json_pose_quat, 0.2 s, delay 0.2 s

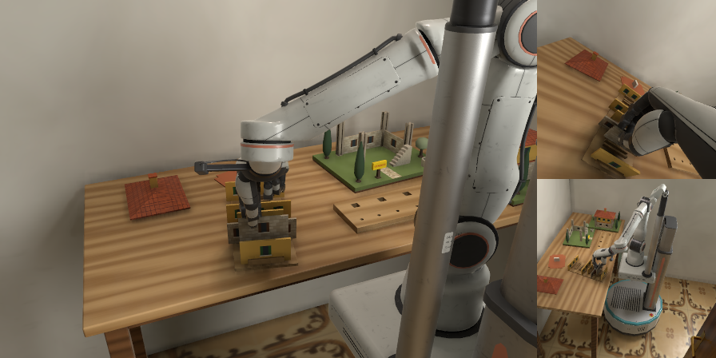R 334 299 100, 9 -1 -100, 97 -23 9, 0, tips 21 56 176, 34 77 178, 9 77 177, -14 58 84, -30 58 76. Base. Camera -460 531 621, 84 -29 -46, -34 -94 -3
{"arm": {"position": [0.334, 0.299, 0.100], "rotation": [0.034, 0.784, 0.618, 0.031], "gripper": 0.000, "thumb": [0.021, 0.056, 0.176], "index": [0.034, 0.077, 0.178], "middle": [0.009, 0.077, 0.177], "ring": [-0.014, 0.058, 0.084], "little": [-0.030, 0.058, 0.076]}, "base": [0.000, 0.000, 0.000]}

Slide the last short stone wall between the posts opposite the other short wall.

{"arm": {"position": [0.390, 0.274, 0.159], "rotation": [0.036, 0.835, 0.549, 0.023], "thumb": [0.023, 0.070, 0.171], "index": [0.032, 0.071, 0.175], "middle": [0.008, 0.071, 0.174], "ring": [-0.015, 0.059, 0.081], "little": [-0.030, 0.059, 0.073]}}
